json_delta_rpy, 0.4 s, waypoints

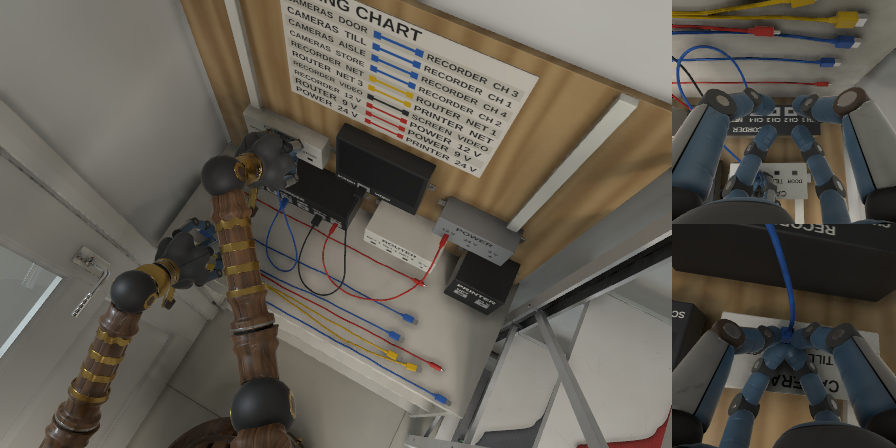R 872 209 246, 69 -1 -73, 44 80 40, 6, tips 0 -16 178, 17 7 177, 2 10 174, -6 -3 172. L 626 277 140, 70 0 -72, -51 71 -49, 33, tips 0 27 179, 27 0 178, 0 -26 179, -27 0 178. Base. Camera 409 -166 1264, 33 17 -93, 48 -88 0

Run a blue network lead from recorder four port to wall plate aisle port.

{"right": {"position": {"x": 1.3, "y": -1.1, "z": -5.0}, "rotation": {"roll": 0.0, "pitch": 0.1, "yaw": -0.1}, "grip": 0.05, "thumb": {"thumb_x": 0.0, "thumb_y": -2.1, "thumb_z": 0.3}, "index": {"index_x": 2.3, "index_y": -0.5, "index_z": 0.5}, "middle": {"middle_x": 0.1, "middle_y": 1.4, "middle_z": 0.3}, "ring": {"ring_x": -1.5, "ring_y": -0.1, "ring_z": 0.3}}, "left": {"position": {"x": 0.4, "y": 0.0, "z": -0.2}, "thumb": {"thumb_x": 0.0, "thumb_y": -0.2, "thumb_z": -0.1}, "index": {"index_x": -0.4, "index_y": -0.6, "index_z": 0.0}, "middle": {"middle_x": 0.0, "middle_y": 0.5, "middle_z": 0.0}, "ring": {"ring_x": 0.4, "ring_y": 0.7, "ring_z": 0.0}}}
